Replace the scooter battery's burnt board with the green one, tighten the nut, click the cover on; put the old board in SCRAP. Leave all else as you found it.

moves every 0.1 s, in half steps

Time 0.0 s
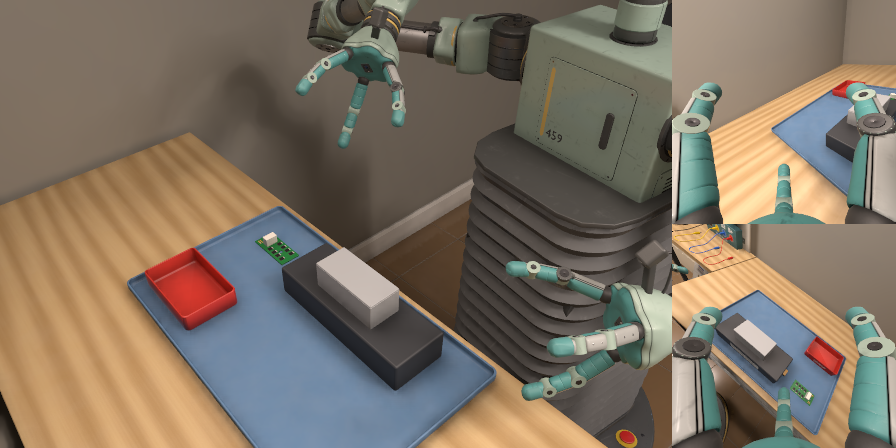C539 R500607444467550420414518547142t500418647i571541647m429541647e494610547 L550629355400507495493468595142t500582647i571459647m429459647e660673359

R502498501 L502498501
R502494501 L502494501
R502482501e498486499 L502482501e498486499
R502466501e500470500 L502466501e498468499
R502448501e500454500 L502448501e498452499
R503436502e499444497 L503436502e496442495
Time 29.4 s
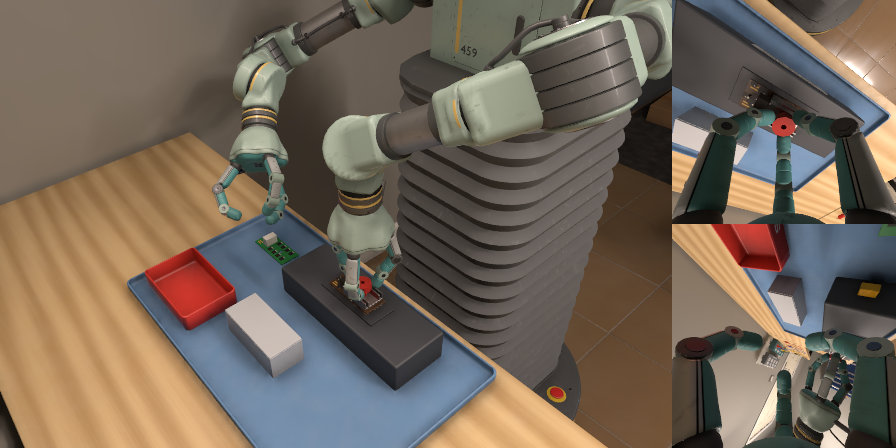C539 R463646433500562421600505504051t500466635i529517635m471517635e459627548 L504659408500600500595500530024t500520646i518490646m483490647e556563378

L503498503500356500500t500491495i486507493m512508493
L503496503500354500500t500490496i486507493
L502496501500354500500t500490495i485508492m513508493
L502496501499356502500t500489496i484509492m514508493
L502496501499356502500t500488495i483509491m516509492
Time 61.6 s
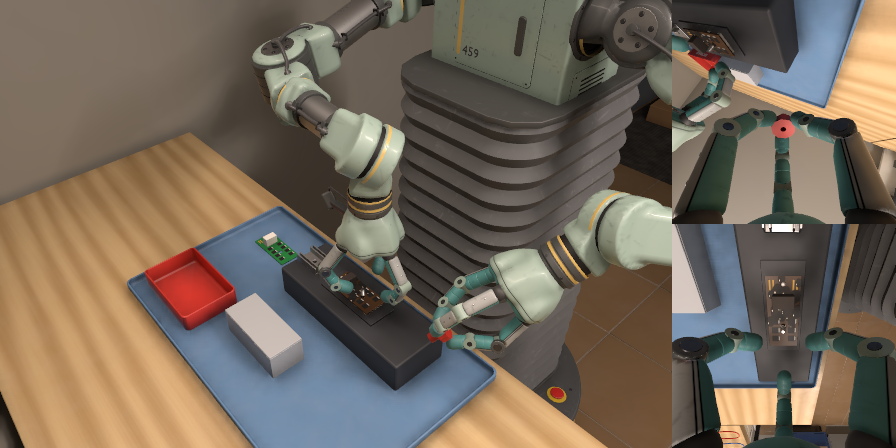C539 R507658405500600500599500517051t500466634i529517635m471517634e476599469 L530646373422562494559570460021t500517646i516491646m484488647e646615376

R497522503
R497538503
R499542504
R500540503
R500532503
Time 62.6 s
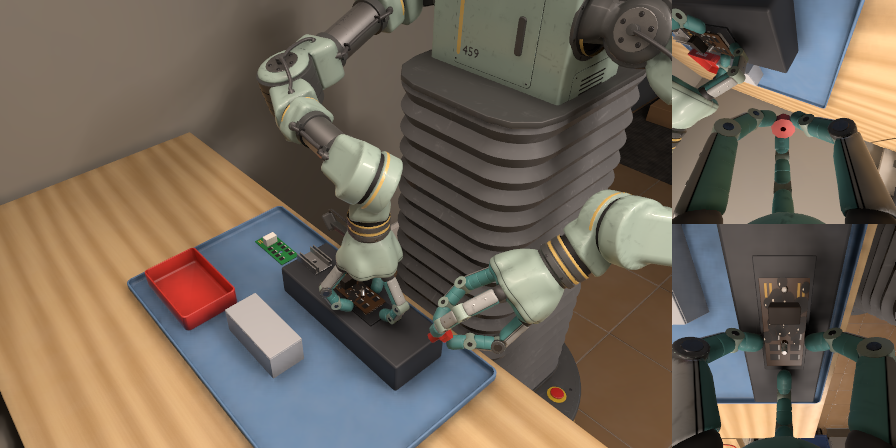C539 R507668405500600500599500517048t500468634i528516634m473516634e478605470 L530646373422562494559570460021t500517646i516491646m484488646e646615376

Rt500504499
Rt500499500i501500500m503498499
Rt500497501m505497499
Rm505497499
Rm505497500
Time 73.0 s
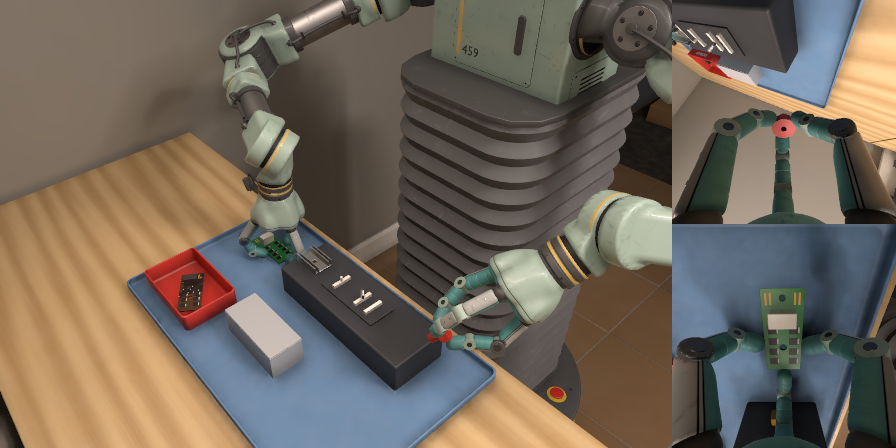C539 R467684455496600505598504517042t500469633i525515632m477514631e453613520 L530646373422562494559570460021t500518647i516491646m484488646e646615376

R505478504t500507497m505497499
R503456503i492493495m506497498
R503434500t500508497i492492495
R501410498t500508496i491491494m505498497
R507396495
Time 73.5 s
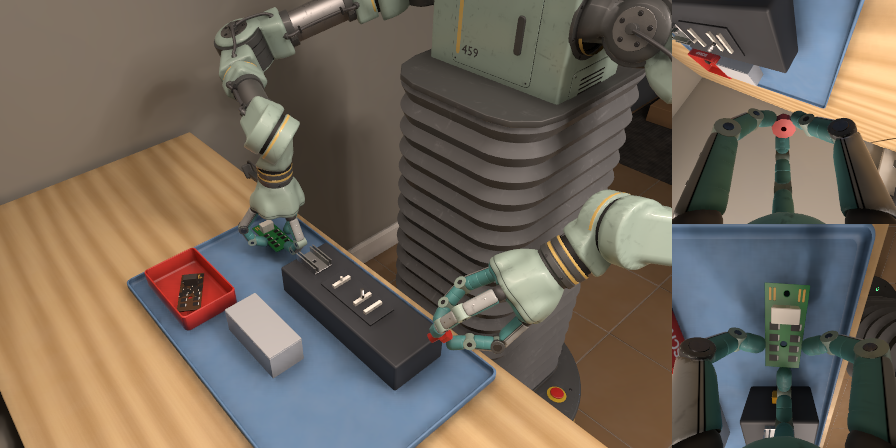C539 R467675455495600505598504517040t500469633i524516632m479512631e452607519 L530646373422562494559570460021t500518647i516491646m484488646e647615376

R517396483 Lt501492496m515507492
R530412465
R550440443i492490494m505498498
R565466422
R579484407
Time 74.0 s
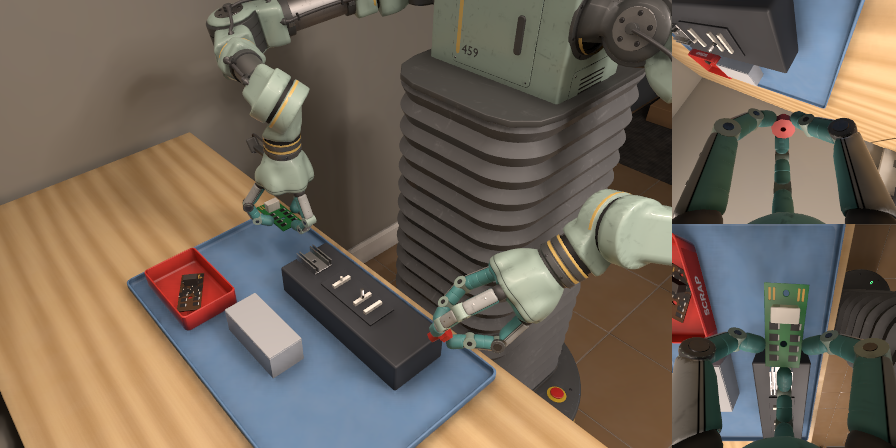C539 R474659446495600506598504517039t500469633i525515632m480512630e452598509 L530646373422562494559570460021t500517646i516491646m484488646e647615376

R584494398
R586500395
R586502395i492489494
R588502396e576512386
R586502398e582510391
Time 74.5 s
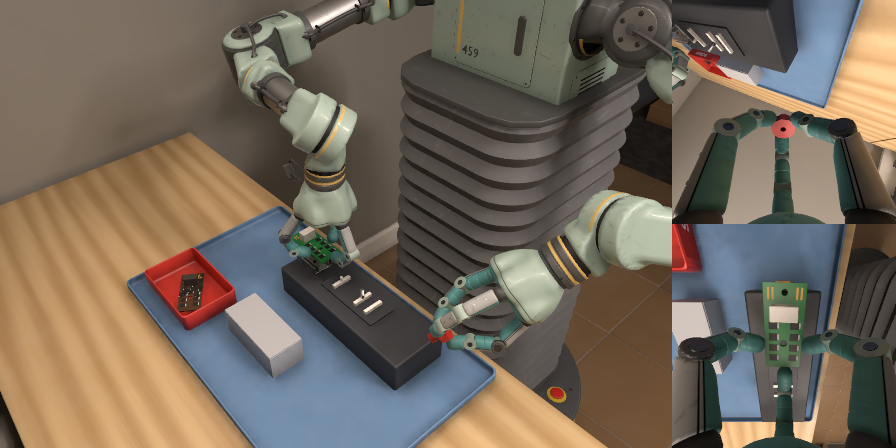C539 R491659424495600506598504517039t500469633i525515633m480512630e464599484 L530646373422562494559570460021t500517646i516491646m484488646e646615376

R581502406e581510404
R569500417m503499499
R554500438
R537498458
R521498479
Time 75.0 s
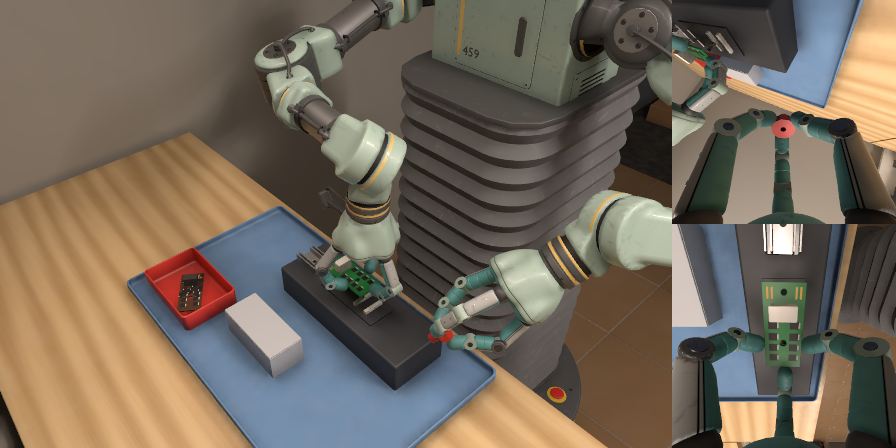C539 R505660407495600506598504517039t500469633i525514633m481512630e478600468 L530646373422562494559570460021t500517646i516491646m484488646e646615376

hold
Ri491489493m502499499
hold
hold
R500502503500498506500t500514493i485485488m507496496
R502508504502498510500t500518490i480483484m512493493
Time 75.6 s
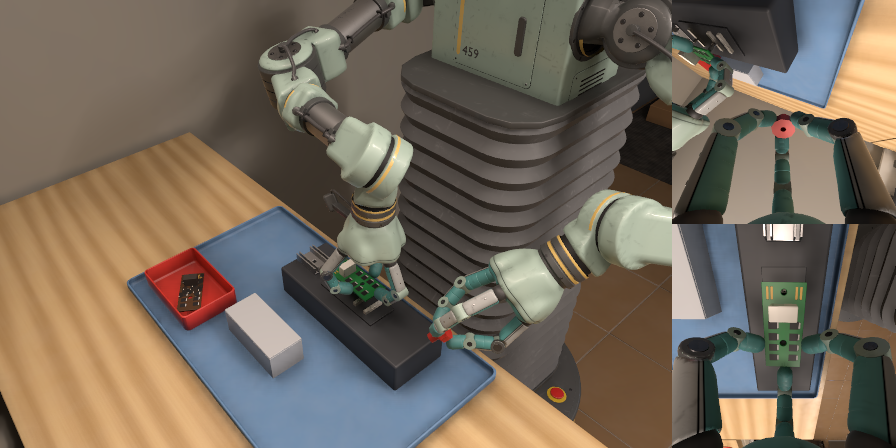C539 R506660406495600506598504517039t500469633i525514633m481512630e479600467 L530646373422562494559570460021t500517646i516491646m484488646e646615376

R502514504502498510500t500519489i479482482m512493492
R502516504502498507500
R502518504t500518490i480483484m512493493e509500492
R500520503e507500495
R499520504
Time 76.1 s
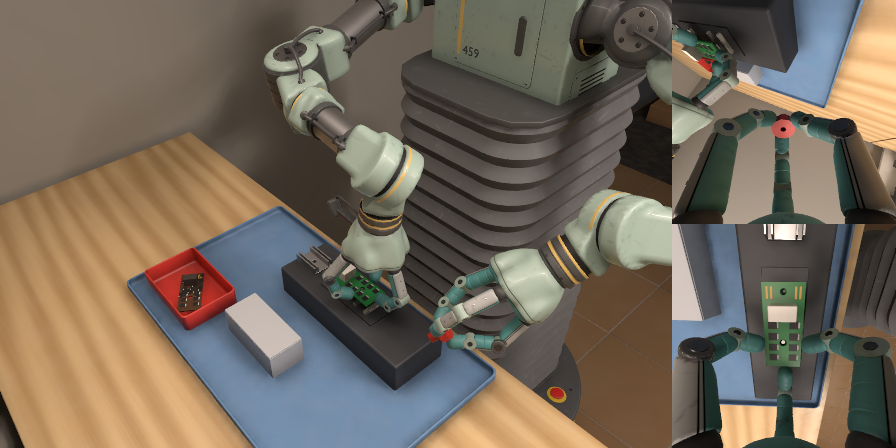C539 R506663406490599507598509519039t500469633i526514632m481512630e481599465 L530646373422562494559570460021t500517646i516491646m484488646e646615376

R499528504
R499530504
R500532503i480483484m510493494
R500530503 Lt501493497m515509492
R500526503
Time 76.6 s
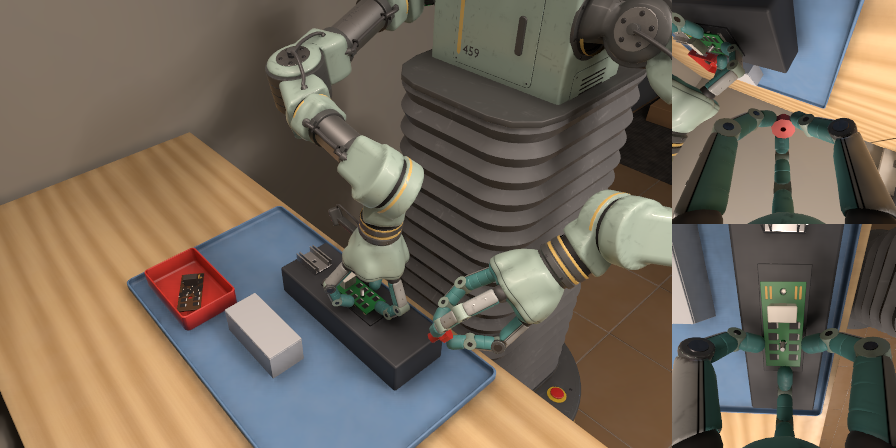C539 R506668406490599507598509519039t500469633i526514632m481512630e482601465 L530646373422562494559570460021t500517646i516491646m484488646e646615376

R499522504
Ri477488486m515490489
hold
hold
Ri482488488m513492492
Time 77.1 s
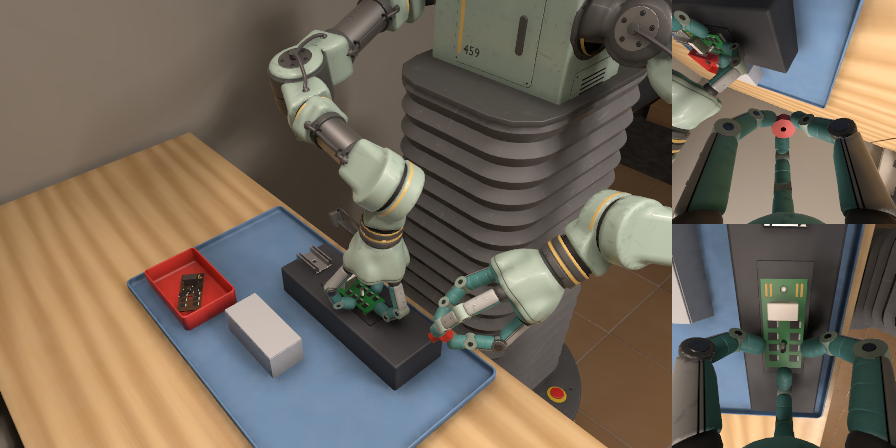C539 R506669406490599507598509519035t500470632i523515630m483510628e482602465 L530646373422562494559570460021t500517646i516491646m484488646e646615376

Rt500513494i485489492m509494495
R498508506t500510496i489491495m506496498
R499496507t500507497i492493497m503498500
R498492506t500504499i496496499m502499500
R498492506t500500499i499500500m501500500
Rt500499501i501500500m499501500
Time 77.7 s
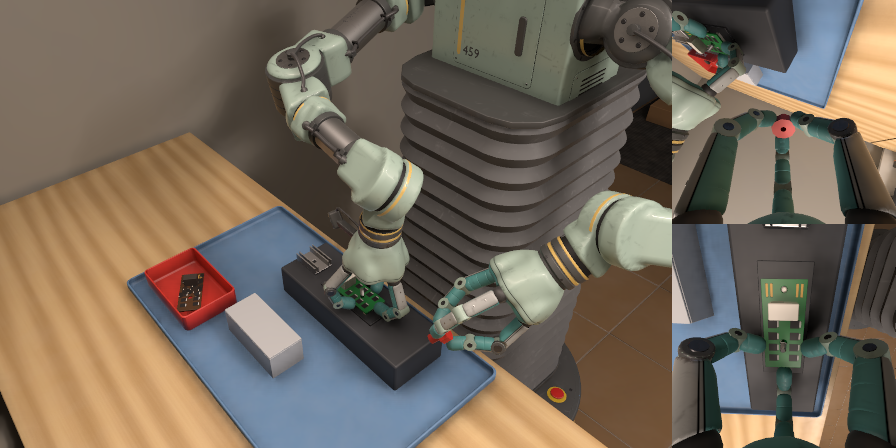C539 R506668406490599507598508519036t500470632i522516631m482511629e482602465 L530646373422562494559570460021t500517646i516491646m484488646e646615376

Rt500497503i502501500m498501499
Rt500498504i503501502m497502500
hold
Rt500500501m499501500
Rt500500499i503501502m494503505
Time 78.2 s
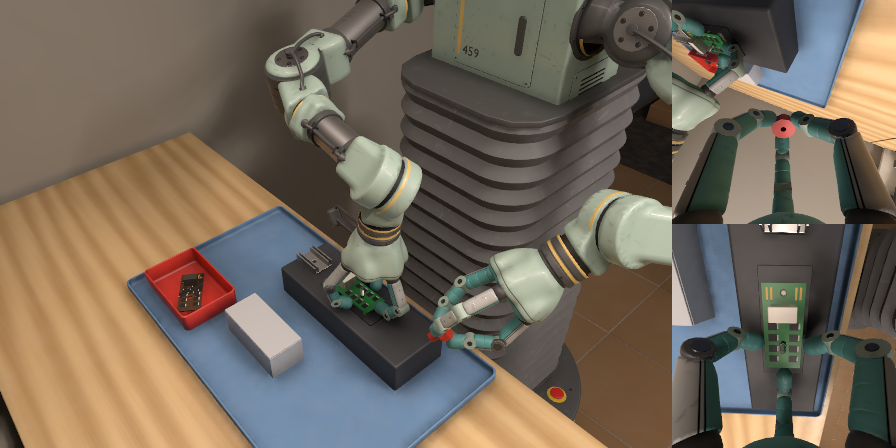C539 R506668406490599507598508519042t500467636i525517633m479513629e481602466 L530646373422562494559570460021t500517646i516491646m484488646e646615376

Rm494503505
Rt500499499i503500502m493503505
Ri502500501m496502503
Ri502500501m497502502
Rm497502502
hold
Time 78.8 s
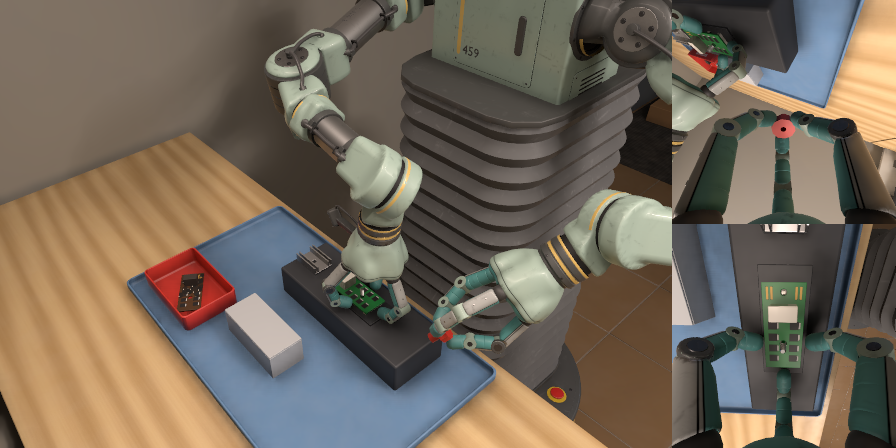C539 R506668406490599507598508519050t500467635i529517635m473516634e481601466 L530646373422562494559570460021t500517646i516491646m484488646e646615376

R500492503t500499500m497502501
R500480503m496502502
R499462504m496502502
R495442509m499500500
R481442525497504497500
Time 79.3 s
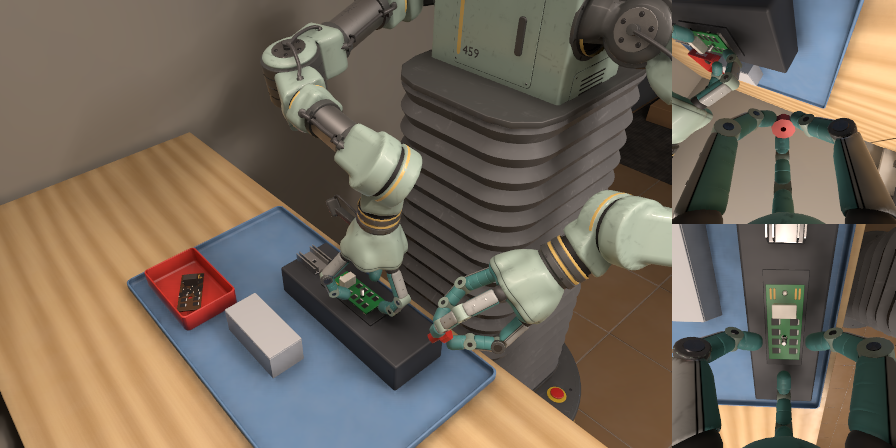C539 R505662407490599507598509519053t500466635i529517635m469517636e480598466 L530646373422562494559570460021t500517646i516491646m484488646e646615376

R457458553495508493500m501500499
R434478575494512492500t500500501m501500500
R420492592492512491500
R420500592492512491500
R428500583492512491500
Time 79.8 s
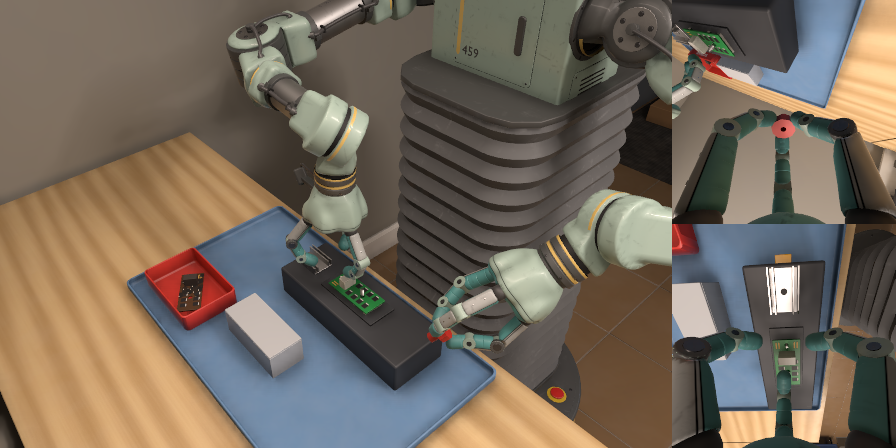C539 R492658422496600502599504511052t500466636i529517635m470517636e465597482 L530646373422562494559570460021t500517646i516491646m484488646e646615376

R444500568494510492500
R460500550495506493500
R475500532
R487498518500502497500
hold
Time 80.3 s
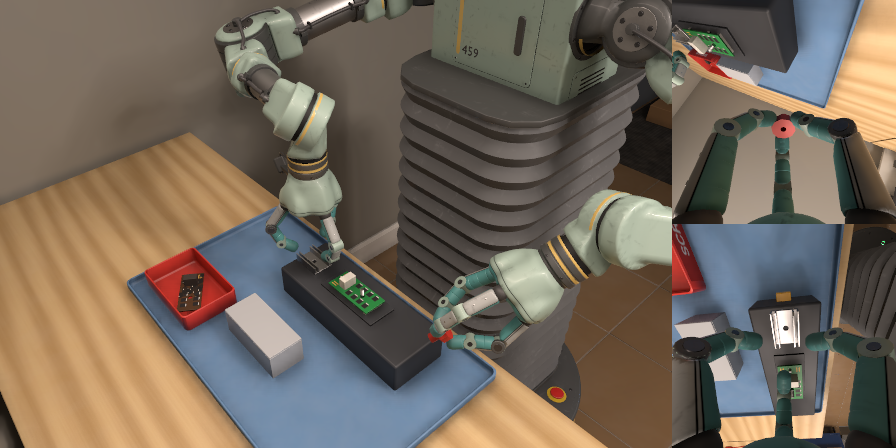C539 R485659430500600500600500507052t500466636i529517635m470517636e458599495 L530646373422562494559570460021t500517646i516491646m484488646e647615376

hold
hold
R499510504
R497526503499502502500
R497542503
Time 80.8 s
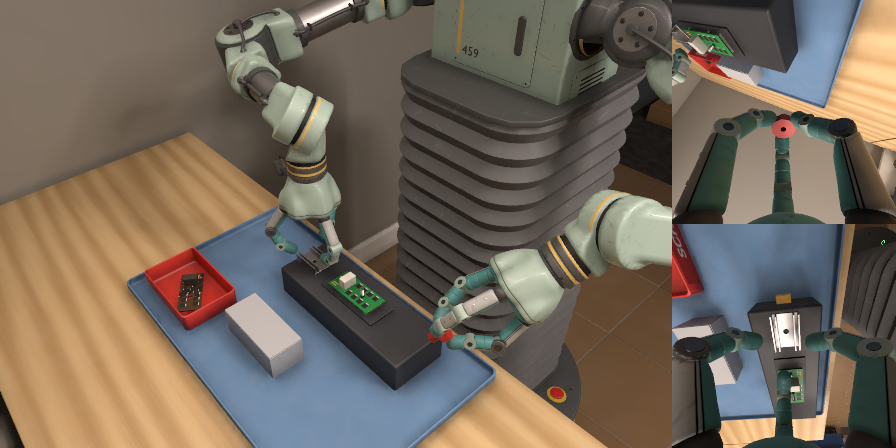C539 R485661430500600500600500506052t500466636i529517635m470517636e458600495 L530646373422562494559570460021t500517646i516491646m484488646e646615376

R499548504
R499542504
R502534504
R500520503
hold
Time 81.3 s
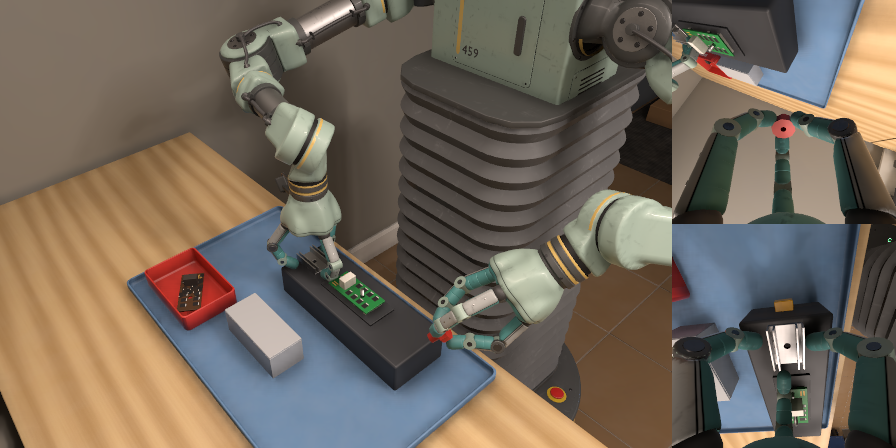C539 R484669430500600499600500506052t500466636i529517635m470517636e459606496 L530646373422562494559570460021t500517646i516491646m484488646e646615376

hold
Rt500503497i497498497m503498497
Rt500512497i490494497m510494497
Ri490494498m510494498
Ri490494499m509495499
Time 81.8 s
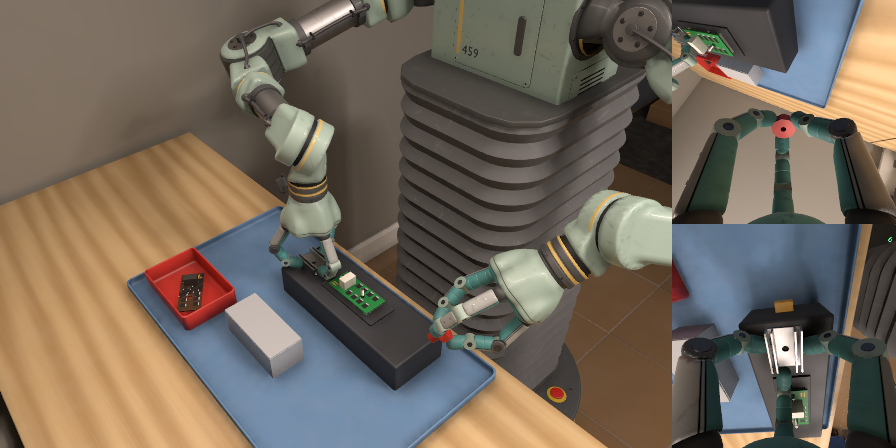C539 R484669430500600499600500506037t500473634i524515634m478513633e459606496 L530646373422562494559570460021t500517646i516491646m484488646e646615376

Rt500495501i498497498m501500499
Rt500498498i495495495m504498496
Rt500502497i492493493m507496494
Rt500506497m506496496
R500496503t500507496i493494497m506496497
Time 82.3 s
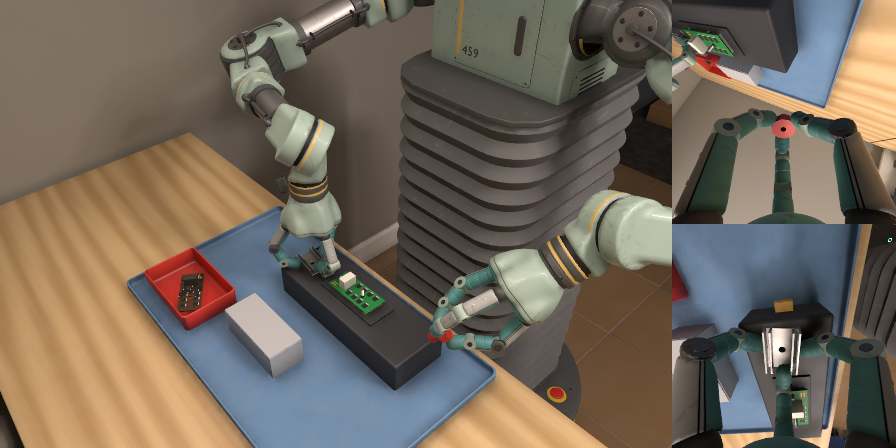C539 R484669430500600500600500506033t500470634i521514631m484509629e459606496 L530646373422562494559570460021t500517646i516491646m484488646e646615376

R500486503t500510495i492492497m505497500e501502498
R500474503i492491497m505498499
R502456501i493489496
R505444497
R524446476
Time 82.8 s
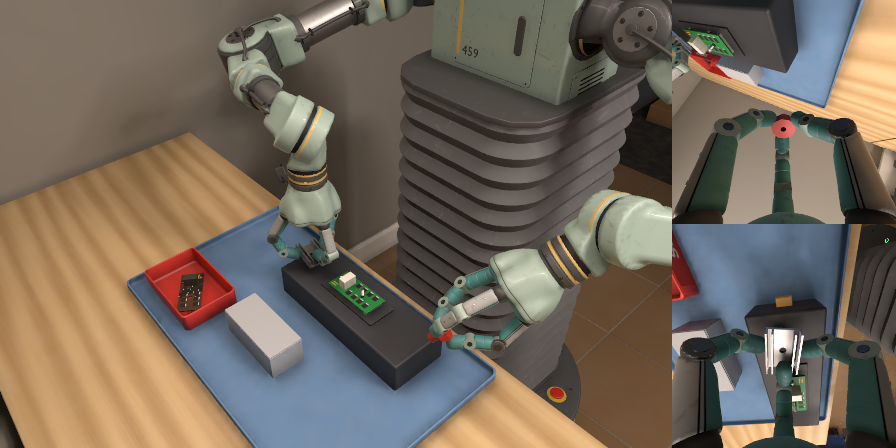C539 R485663430500600499600500506028t500471633i519516633m489507628e458604496 L530646373422562494559570460021t500517646i516491646m484488646e647615376

R546458450500498500500t500507496i494487494
R566478425
R577490411500496500500
R576498412
R568500424
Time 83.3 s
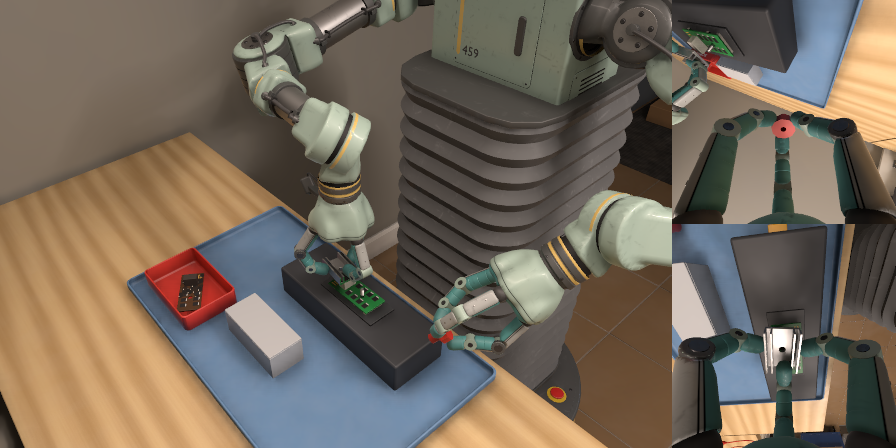C539 R498659413500600500600500508028t500470633i520514633m489506628e467600479 L530646373422562494559570460021t500517646i516491646m484488646e647615376

R551500444500498500500
R536498462i494487494
R520498480
hold
Li486503494
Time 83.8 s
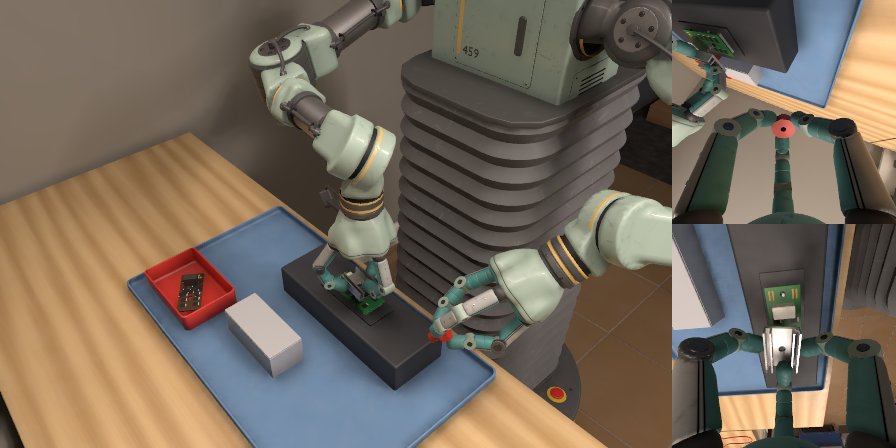C539 R504659407500600500600500508029t500470633i520514633m489506628e475600471 L530646373422562494559570460021t500517646i516491646m484488646e646615376

hold
hold
R503500505497494500500
R505504510497486497500
R506508511495482496500
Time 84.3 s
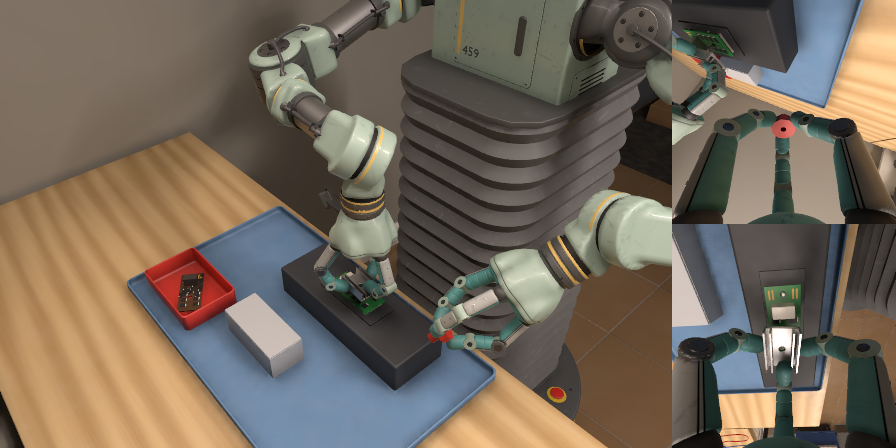C539 R505660407501600499599500513029t500470633i520514633m489506628e475600471 L530646373422562494559570460021t500517646i516490646m484488646e646615376

R505508512497482495500
R503510508495486496500
R502512507
R502516504498496499500
R500518503500498500500
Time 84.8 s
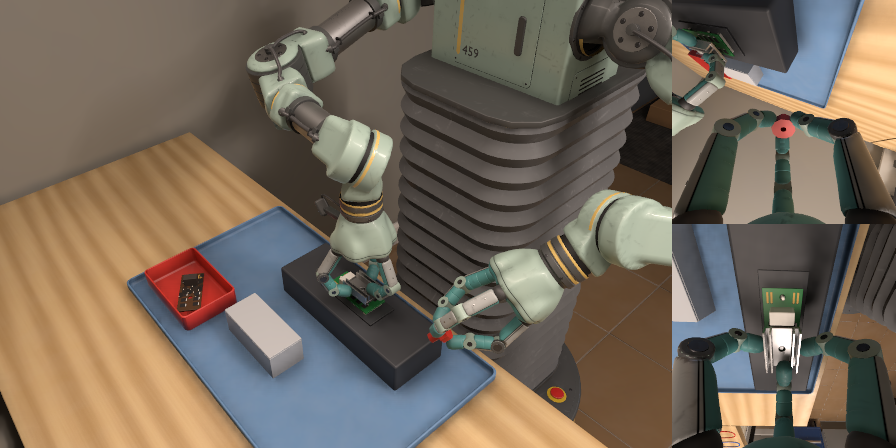C539 R505663408503600497598498520029t500470633i520514633m489506628e473603473 L530646373422562494559570460021t500517646i516490646m484488646e646615376

R500518503
R500516503t500507497i495491496
Rt500502499i498497499
Rt500499501i501500500m499500500
Rt500497503i502501500m498501500
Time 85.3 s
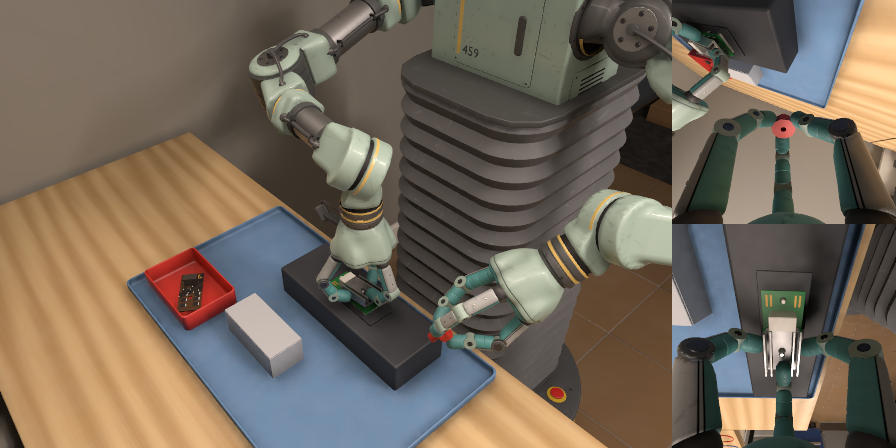C539 R505666408503600498598498521030t500469634i521514633m489506627e474605473 L530646373422562494559570460021t500517646i516490646m484488646e646615376

Rt500497505i503502500m497502501
Rt500496506i504502500m496503501 Lt501494497i487504494m516508492
Rt500493506i507503501m487508504
Rt500497501m486508505
Rt500500498i504501501m488507505
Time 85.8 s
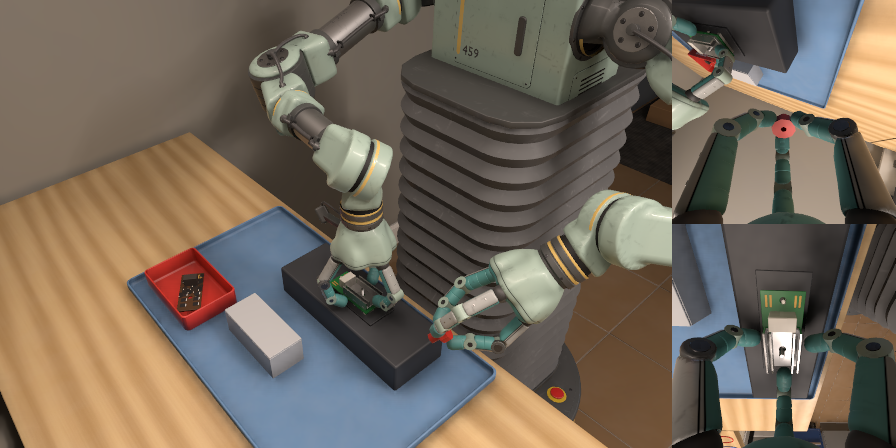C539 R505666408503600498598498521049t500463640i528517634m476514632e474605473 L530646373422562494559570460021t500518646i516491646m484488646e646615376

Rt500503495
Rt500503495
R500486503t500502497m498501501
R500472503
R500454503
